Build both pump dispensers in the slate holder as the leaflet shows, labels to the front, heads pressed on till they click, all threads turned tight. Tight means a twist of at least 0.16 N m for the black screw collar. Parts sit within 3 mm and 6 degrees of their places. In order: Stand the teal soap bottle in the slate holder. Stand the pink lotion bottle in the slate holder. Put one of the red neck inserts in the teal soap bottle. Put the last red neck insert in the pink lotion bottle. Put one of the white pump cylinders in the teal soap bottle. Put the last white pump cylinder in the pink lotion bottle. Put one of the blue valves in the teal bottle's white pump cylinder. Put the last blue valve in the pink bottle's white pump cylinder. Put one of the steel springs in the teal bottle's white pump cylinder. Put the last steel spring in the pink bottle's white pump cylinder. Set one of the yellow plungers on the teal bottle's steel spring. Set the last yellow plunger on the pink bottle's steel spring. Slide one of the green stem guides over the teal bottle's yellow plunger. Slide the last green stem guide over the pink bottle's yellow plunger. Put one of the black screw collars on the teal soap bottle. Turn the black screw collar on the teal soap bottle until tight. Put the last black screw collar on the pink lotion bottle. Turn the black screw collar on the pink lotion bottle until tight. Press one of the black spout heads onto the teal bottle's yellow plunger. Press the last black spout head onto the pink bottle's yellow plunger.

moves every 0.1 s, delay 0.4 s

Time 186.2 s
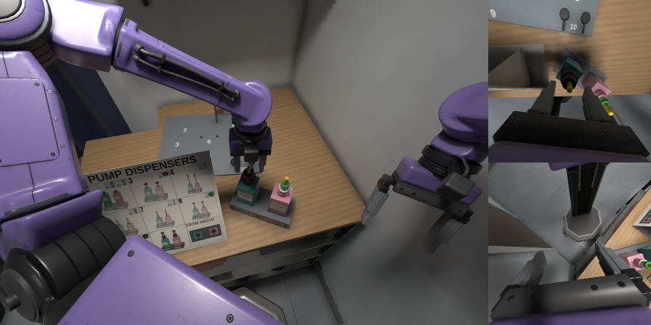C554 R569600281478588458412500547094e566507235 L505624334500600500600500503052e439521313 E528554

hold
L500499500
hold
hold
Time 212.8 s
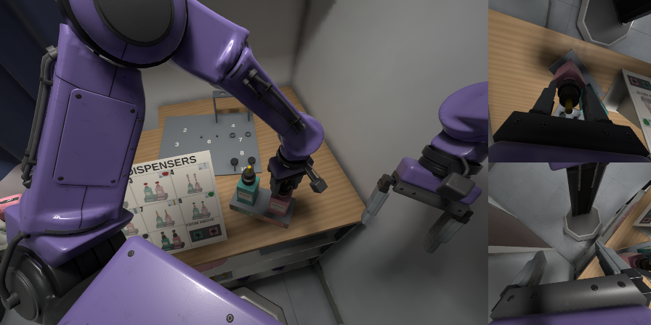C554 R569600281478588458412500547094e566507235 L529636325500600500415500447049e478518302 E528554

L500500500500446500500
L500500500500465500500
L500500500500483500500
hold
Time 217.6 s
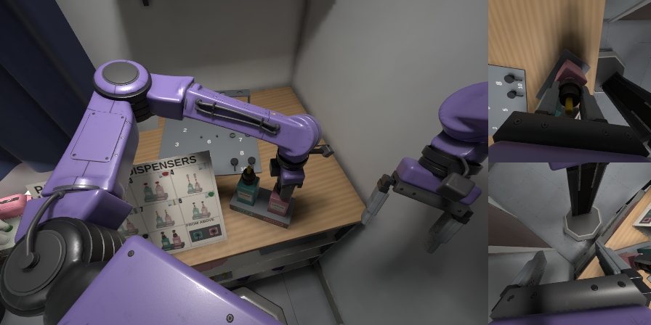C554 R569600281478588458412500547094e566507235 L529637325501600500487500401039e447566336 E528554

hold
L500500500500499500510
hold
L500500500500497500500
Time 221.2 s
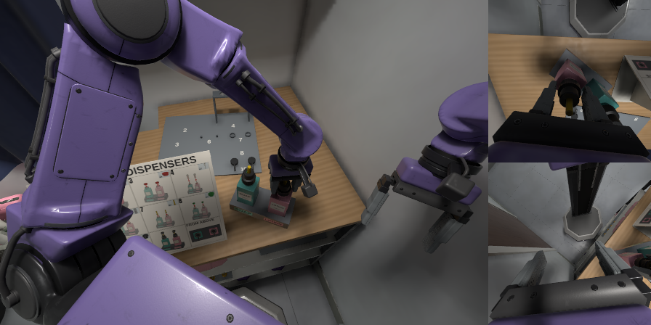C554 R569600281478588458412500547094e566507235 L529637325500600500401500487049e472522309 E528554

hold
hold
hold
L500500500500508500500
L500501500500521500490
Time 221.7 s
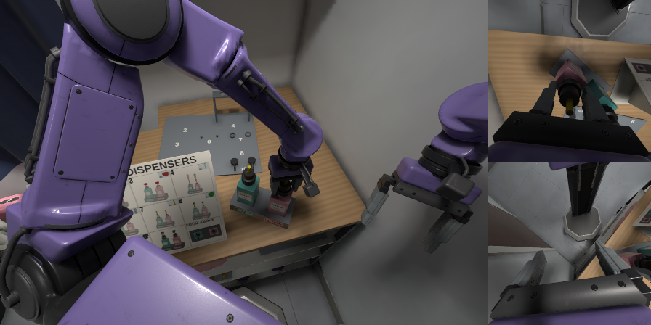C554 R569600281478588458412500547094e566507235 L529637325500600500401500486040e473521308 E528554

L500501500500538500500e486511518
L499501500500553500500
L499501500500563500500
L499501500500568500500e478522526
L500501500500569500500
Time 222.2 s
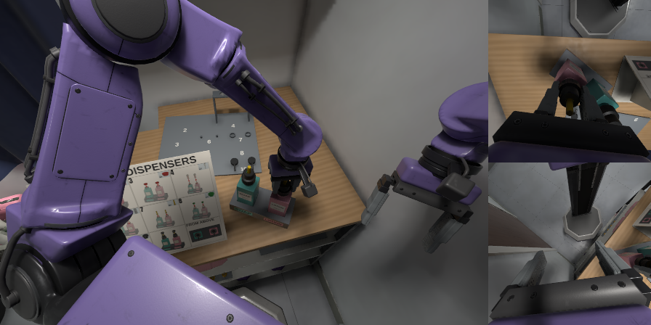C554 R569600281478588458412500547094e566507235 L529637325500600500400500499040e471523311 E528554

L500501500500569500500
L500501500500569500500e482526522
L500501500500569500500
L500501500500569500500e484528519
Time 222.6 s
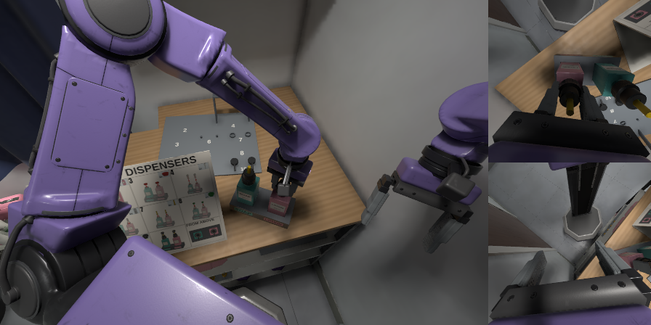C554 R569600281478588458412500547094e566507235 L529637325500600500425500566040e463529319 E528554

L500501500500569500500
L500501500500569500500e487528515
L500501500500570500500
L499501500500570500500
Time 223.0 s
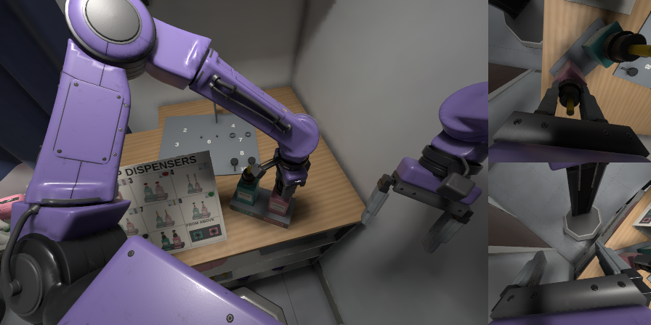C554 R569600281478588458412500547094e566507235 L529637325500600500497500600040e458538326 E528554

L499501500500569500500e489525510
L500501499500565500500
L500501499500559500500
L500501499500545500500
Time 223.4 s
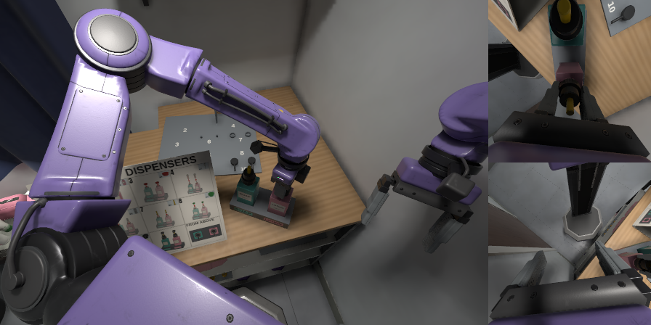C554 R569600281478588458412500547094e566507235 L529637325500600500571500570040e453546331 E528554

L499501500500527500500
hold
hold
hold
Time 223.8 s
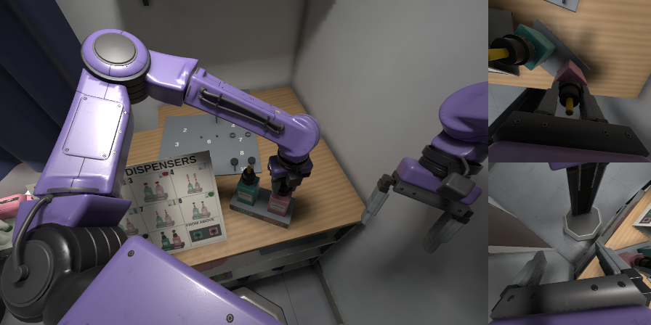C554 R569600281478588458412500547094e566507235 L529637325500600500600500503040e451553333 E528554

hold
hold
L500500499500501501512
hold
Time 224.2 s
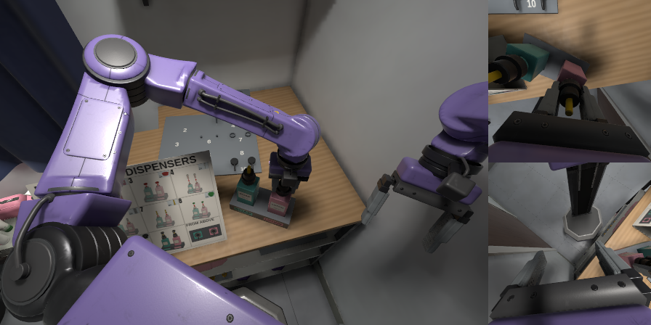C554 R569600281478588458412500547094e566507235 L529637325501600500599499488040e450553333 E528554

hold
L500499500500501500500
L500497500
L500485500
L500472500e493489497
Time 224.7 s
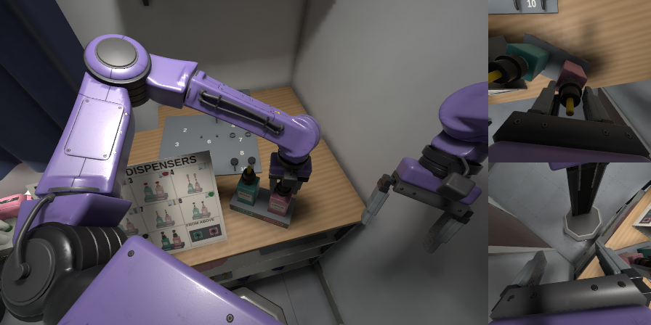C554 R569600281478588458412500547094e566507235 L529637325500600500599500488052e451553333 E528554

L500463500
L500465500
L500476500
L500488500
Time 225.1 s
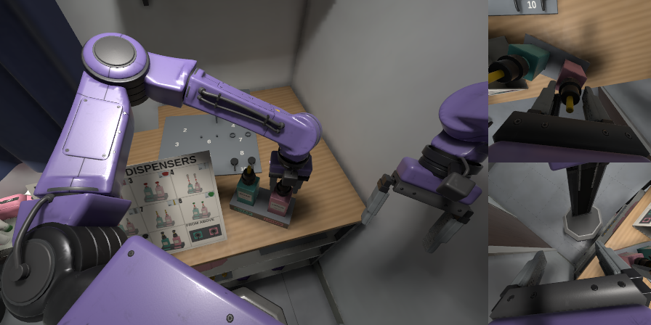C554 R569600281478588458412500547094e566507235 L529633325500600500599500487052e450551333 E528554

hold
hold
hold
hold
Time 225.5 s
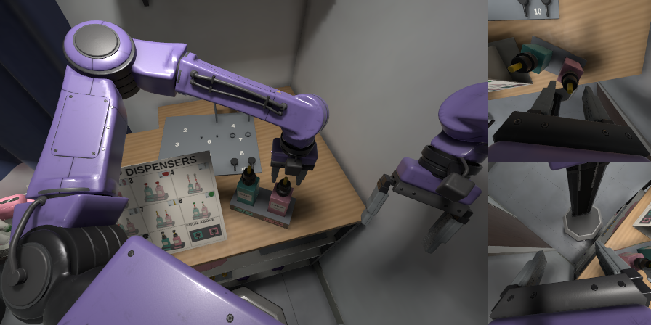C554 R569600281478588458412500547094e566507235 L529624325500600500599500487052e448548332 E528554

Le504483493
Le510466484
Le516452474
Le521450468
Le524452464
L500499500e527455461
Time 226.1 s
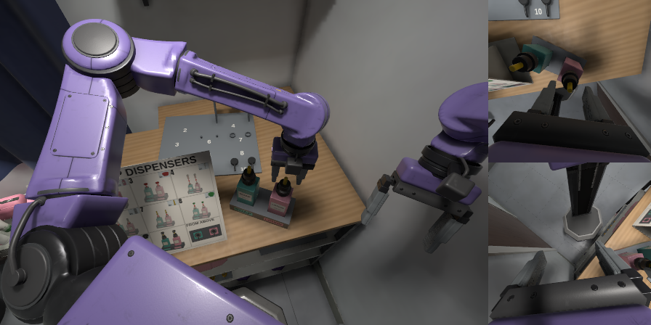C554 R569600281478588458412500547094e566507235 L529624325500600500599500487052e449546331 E528554

Le529461459
Le530466458
Le531472457
L500499501e527480463
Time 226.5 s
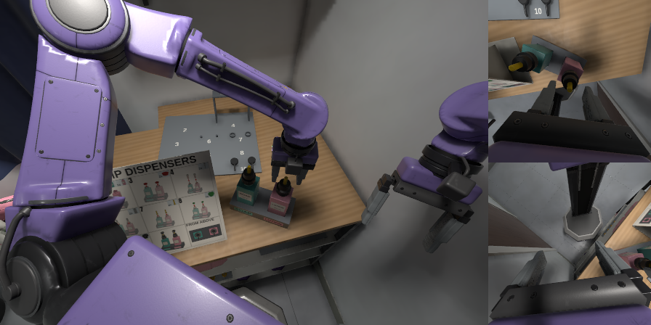C554 R569600281478588458412500547094e566507235 L529623325500600500599500487052e457526318 E528554

Le517489477
hold
hold
hold
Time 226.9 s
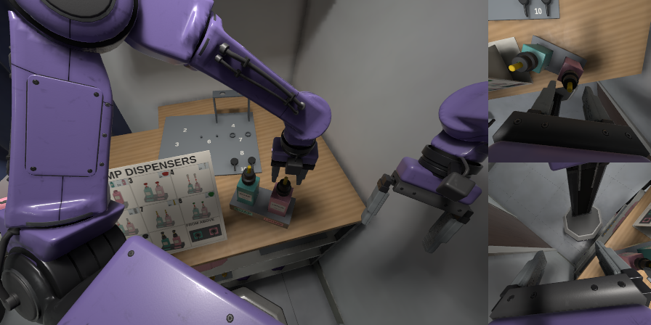C554 R569600281478588458412500547094e566507235 L529624324500600500599500487052e467516304 E528554

hold
L501497512500501500494
L503496528
L505502551500503500500
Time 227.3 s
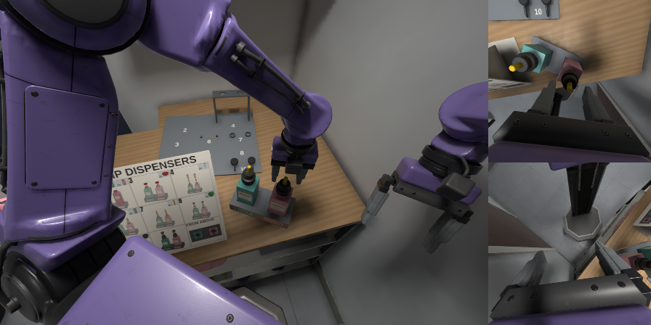C554 R569600281478588458412500547094e566507235 L529623325500600500599500487052e469515301 E528554

L506512568500504500500
L505521580500505500500
L501526583500505500500
L486532575500506500500
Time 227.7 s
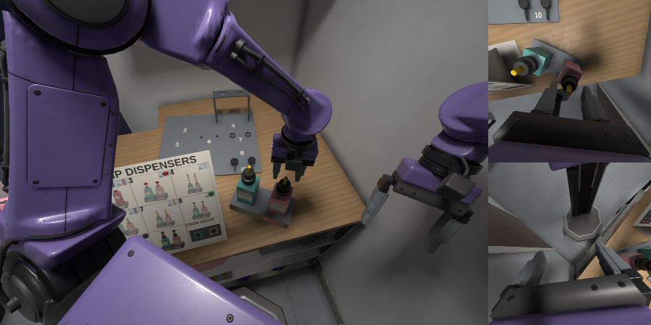C554 R569600281478588458412500547094e566507235 L530622330500600500599500486046e469517306 E528554

L469539563501507499500
L452546546501507499500
L444550531502506499500
L451553518501505500500
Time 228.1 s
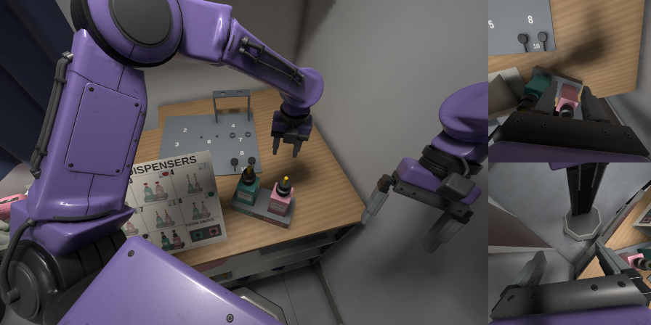C554 R569600281478588458412500547094e565507234 L531629356500600499598500480046e471532319 E528554

L465554510501504500500
L482549505
L492540502
L498524500
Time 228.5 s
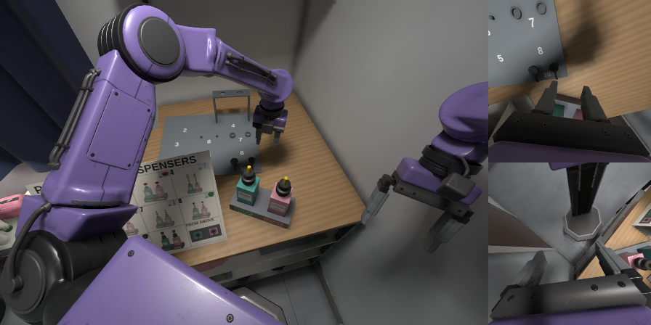C554 R569600281478588458412500547094e566507235 L516644372500600499596500473046e464542328 E528554

L499511499
hold
hold
L500500500
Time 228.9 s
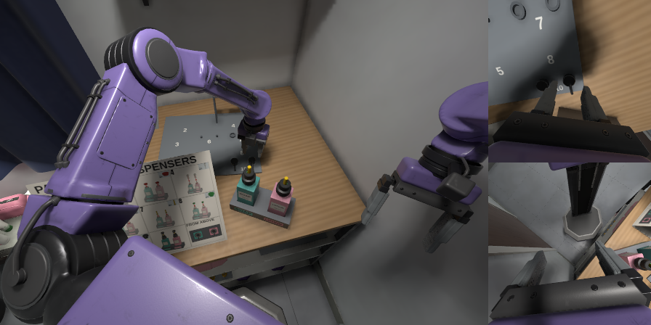C554 R569600281478588458412500547094e566507235 L509661374500600499595500470046e463551331 E528554

L500500500500499500500
L500502500500493500500
L500505500500487500500
L500510500500483500500
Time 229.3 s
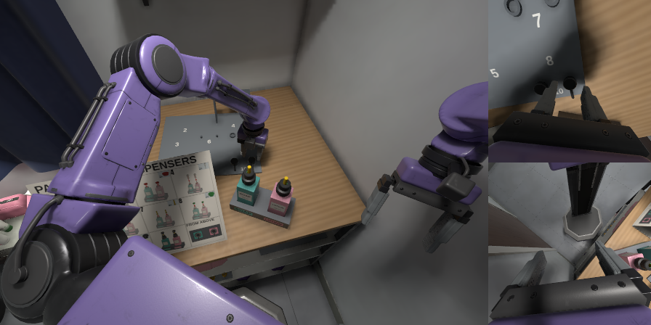C554 R569600281478588458412500547094e566507235 L509662374500600500595500470046e464551331 E528554

L500515500500483500500
L500520500500488500500
L500521500
L500516500
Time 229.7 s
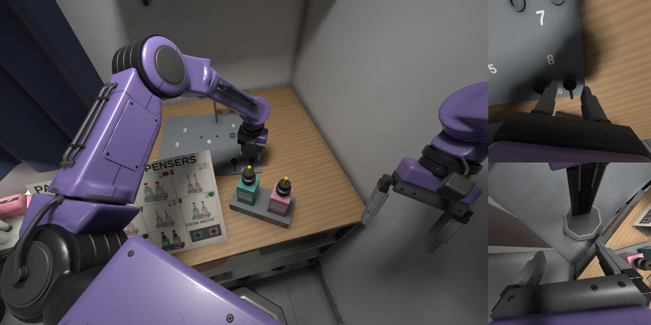C554 R569600281478588458412500547094e566507235 L509664374500600500598500482046e465552331 E528554

hold
hold
L500500500500500500475
hold
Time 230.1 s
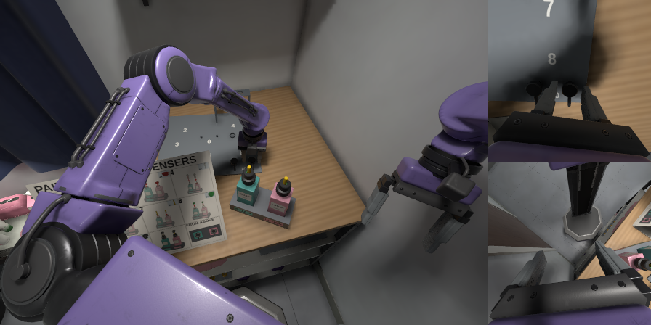C554 R569600281478588458412500547094e566507235 L509670374500600500600500492046e467556332 E528554

hold
hold
hold
hold
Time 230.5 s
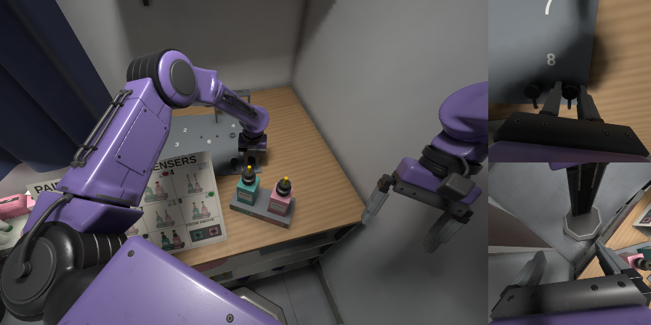C554 R569600281478588458412500547094e566507235 L509671374500600500600500492028e468557332 E528554

L500486500500500500490
L500470500
L500449500
L500435499500500500500
L500426498
L500422495500501500500
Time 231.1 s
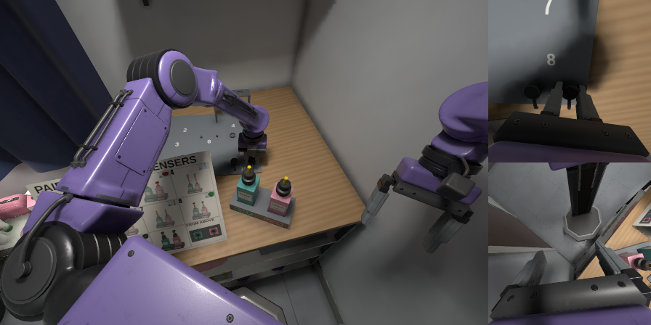C554 R569600281478588458412500547094e566507235 L509669374500600500600500492028e467554331 E528554

L499422487499504501500e482453475
L498423477499507501500
L497428465499511501500
L496434454499514500500
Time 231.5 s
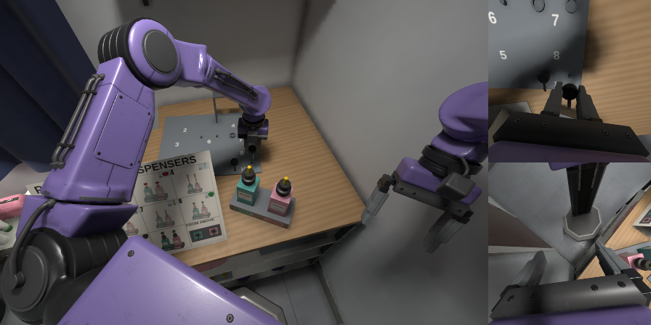C554 R569600281478588458412500547094e566507235 L509647374501600501600500492028e461538326 E528554

L495446443499518500500
L493459435498520500500
L493478431498522501500
L493493434499521501500
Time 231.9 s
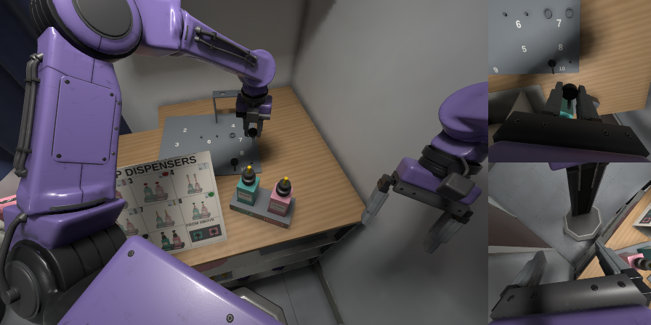C554 R569600281478588458412500547094e566507235 L508622366500600501599500483028e453523315 E528554

L495509450499516501500
L497518470499509500500
L499517487
L500510496499502500500
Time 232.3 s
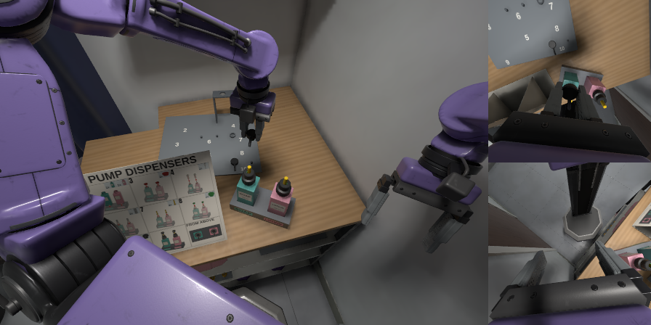C554 R569600281478588458412500547094e566507235 L507609347501600501593499464028e444515307 E528554

hold
hold
hold
hold
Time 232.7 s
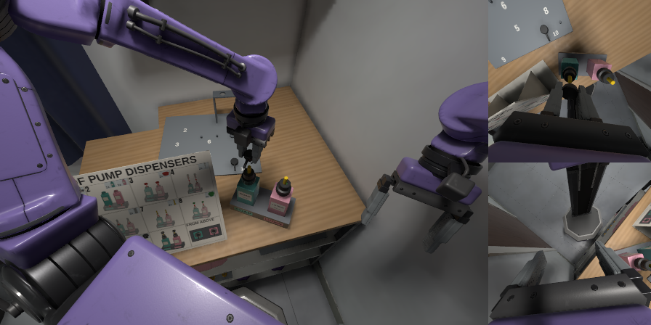C554 R569600281478588458412500547094e566507235 L505613334500600500587500451028e441513304 E528554

L500509500503500499500
L500517500505500498500
L500522500
L500521499
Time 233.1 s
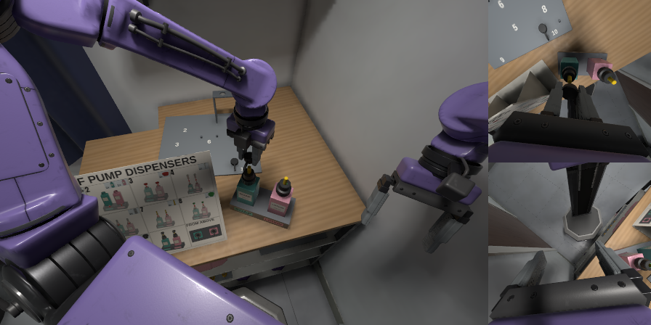C554 R569600281478588458412500547094e566507235 L505614334500600499587500450028e441514304 E528554

L500518499
L499516500
L500513500
L500512500
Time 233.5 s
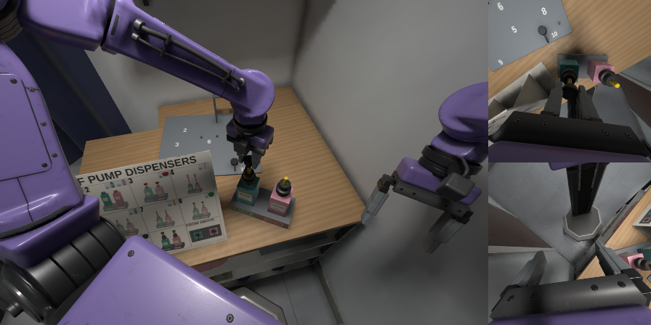C554 R569600281478588458412500547094e566507235 L505619334502600504587500450028e444514305 E528554

L499512500
hold
hold
hold
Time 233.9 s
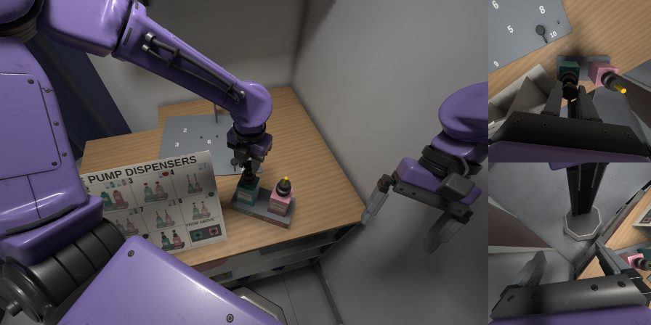C554 R569600281478588458412500547094e566507235 L505623334502600504587500450028e445515307 E528554

L499505501
L499500501
L499496501
L500492501
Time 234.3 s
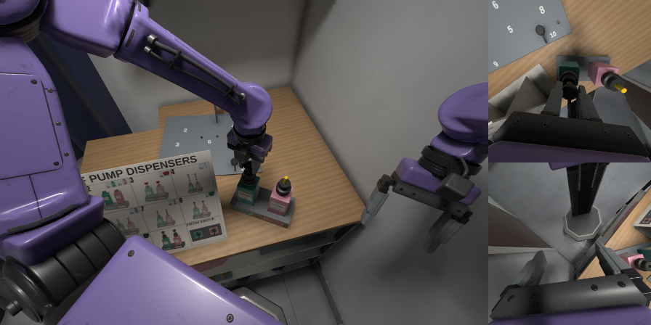C554 R569600281478588458412500547094e566507236 L505623334502600505587501450028e446515307 E528554

hold
hold
hold
hold
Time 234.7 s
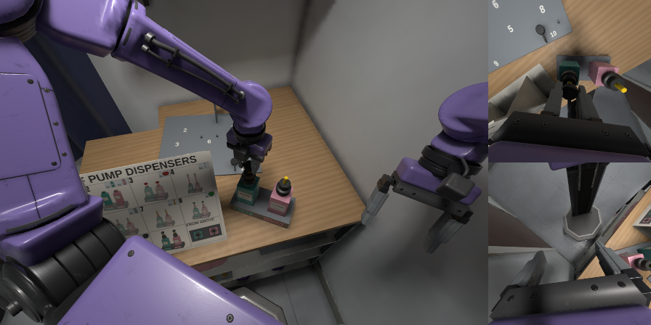C554 R569600281478588458412500547094e566507235 L505622334502600504587500450028e444514305 E528554

hold
L500503501
L500505500500501500513
L500505500
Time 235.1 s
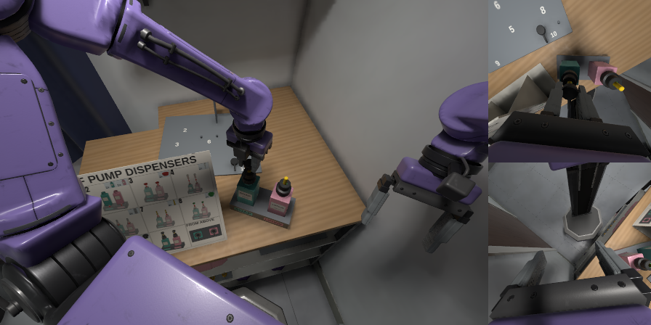C554 R569600281478588458412500547094e566507235 L505621334502600504587500450028e444514305 E528554

hold
hold
L500498500
L499484501
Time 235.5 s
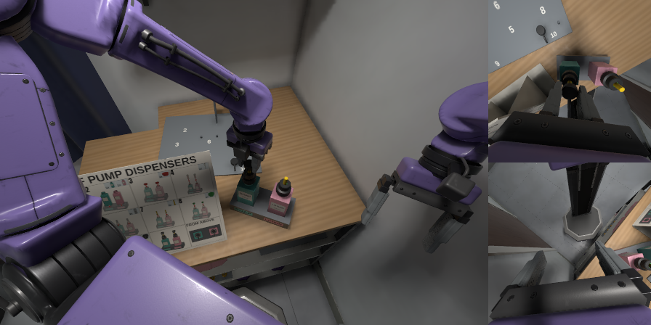C554 R569600281478588458412500547094e566507235 L505622334502600504587500450041e444514305 E528554

L498471506500498500505
L492471527500490500500
L485484550499481500500
L480505568498475501500
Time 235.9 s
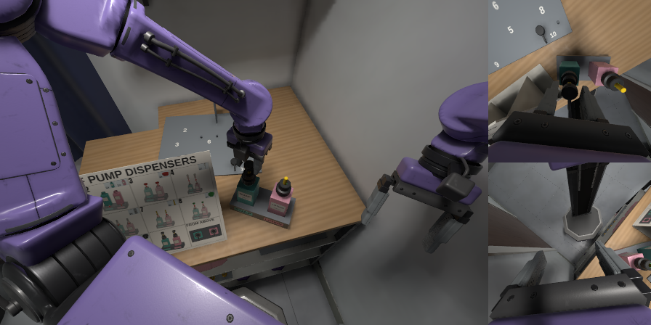C554 R569600281478588458412500547094e566507235 L505622334502600504586500449041e444514306 E528554

L478524573497473501500
L480542568497475501500
L482553558499479501500
L487559543500484500500
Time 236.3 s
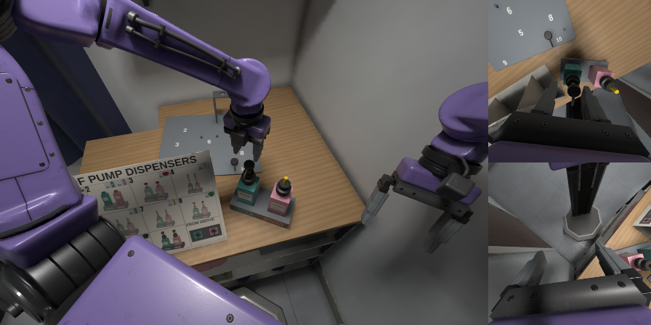C554 R569600281478588458412500547094e566507235 L502614345502600504592500461046e441516307 E528554

L491559530501488500500
L494557518
L497554510501496500500
L499550504
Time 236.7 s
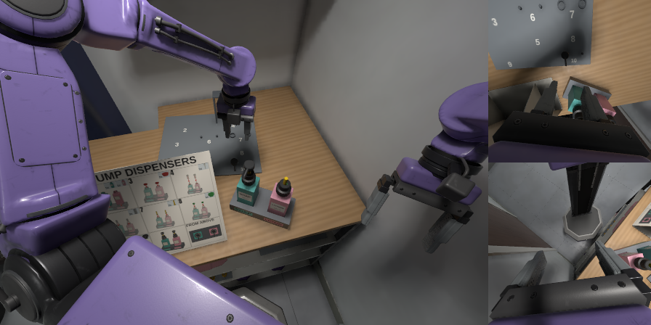C554 R569600281478588458412500547094e566507234 L496625364500600500599500486046e445524316 E528554

L500547501
L501542499
L501535499
L501523499
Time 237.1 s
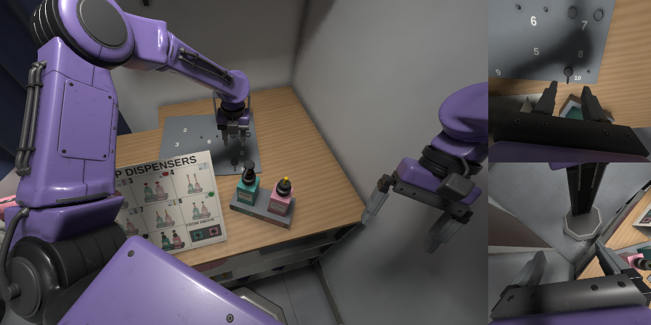C554 R569600281478588458412500547094e566507235 L494647373500600500600500497046e452538327 E528554

hold
hold
hold
L498508499500503500500
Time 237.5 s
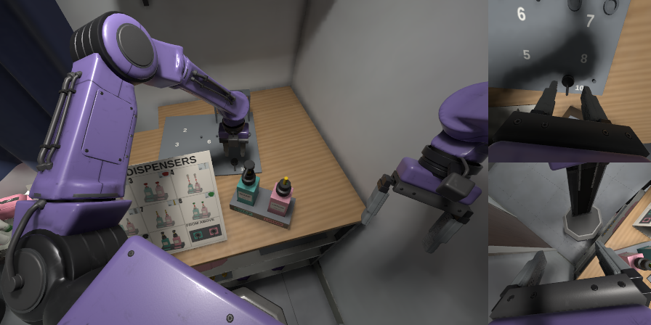C554 R569600281478588458412500547094e566507235 L494659373500600500600500498046e455544330 E528554

L496517499500506500500
L496524499
L498524500
L500517500
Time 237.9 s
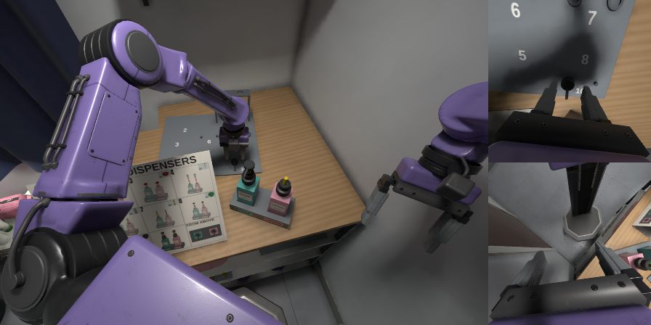C554 R569600281478588458412500547094e566507235 L494662373500600500600500498046e455546331 E528554

hold
hold
L500500499500500500475
hold
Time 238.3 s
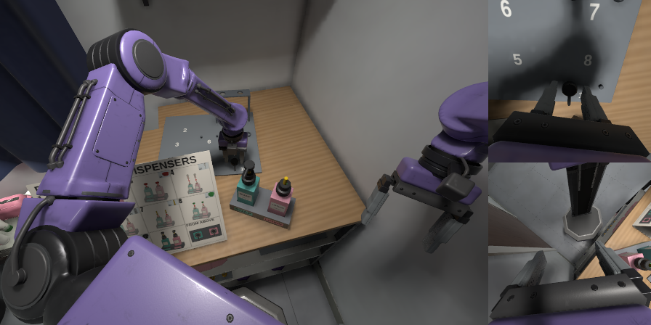C554 R569600281478588458412500547094e566507235 L493669373500600500600500492046e456550332 E528554

L499500500
hold
hold
hold
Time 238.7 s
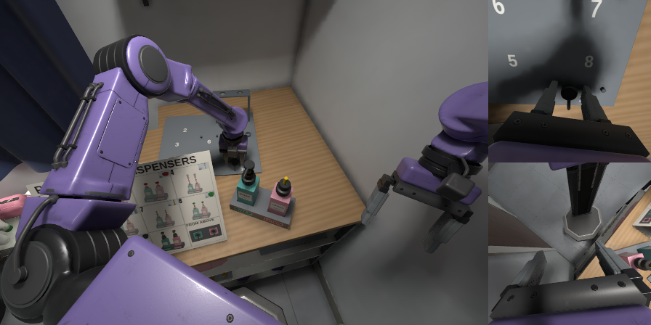C554 R569600281478588458412500547094e566507235 L493671373500600500600500492029e456552333 E528554

L500485500500500500490
L501470499
L505450495500502500500
L509439488500504500500
L517432478500506500500
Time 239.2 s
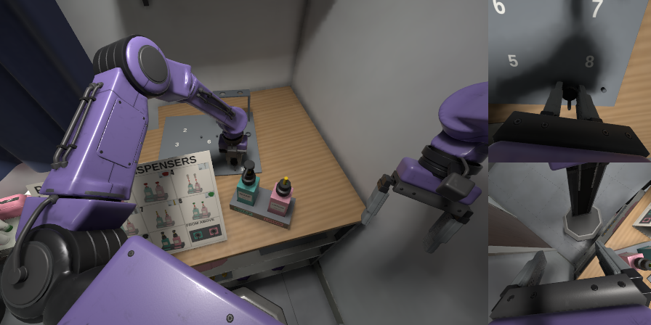C554 R569600281478588458412500547094e566507235 L493671373500600500600500492028e456552333 E528554

L523431470499508500500e496453471
L528432464499510501500e498456469
L529434462499511501500e498460468
L532438458499512501500
